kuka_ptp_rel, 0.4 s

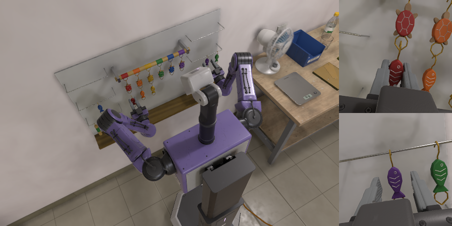R joints 119 25 -7 103 -61 110 -35, 623 -393 307, 96 -1 26, -1 -100 0, 52. L joints 112 18 26 114 -56 122 -73, 593 156 313, 97 -1 26, -1 -100 0, 23. Torso joints 787. Base. Camera -372 308 1445, 55 -21 -81, -47 -88 -9

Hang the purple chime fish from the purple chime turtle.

R: PTP_REL {A1 -0.04, A2 -0.13, A3 0.54, A4 -1.74, A5 1.43, A6 -2.53, A7 1.64}
R: GRIP(14.2)
L: PTP_REL {A1 -2.09, A2 0.39, A3 2.02, A4 -5.56, A5 2.73, A6 -6.40, A7 2.77}
L: GRIP(18.5)
